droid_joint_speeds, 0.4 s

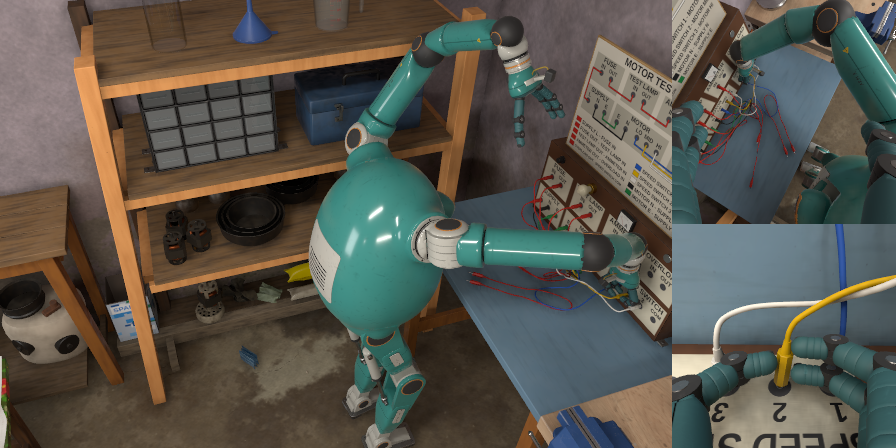R joints 100 63 -114 75 107 -49 -63, 590 -353 53, 21 0 -98, 1 100 0, 10, tips 0 -14 130, 12 14 130, -12 12 130. L joints 159 31 -75 65 -46 85 -79, 283 -174 612, 26 -46 -85, -93 -34 -11, 126, tips 0 75 145, 12 -74 147, -12 -74 147. Torso joints 477. Base. Camera -621 -1097 1350, 29 70 -66, 92 -38 0

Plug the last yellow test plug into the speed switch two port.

[0.00, 0.00, 0.00, 0.00, 0.00, 0.00, 0.00, 0.95, 0.000, 0.003, -0.004, 0.000, -0.005, -0.001, 0.000, -0.006, 0.000, 0.00, 0.00, 0.00, 0.00, 0.00, 0.00, 0.00, 0.00, 0.000, 0.000, 0.000, 0.000, 0.000, 0.000, 0.000, 0.000, 0.000, 0.000, 0.000, 0.000, 0.000]
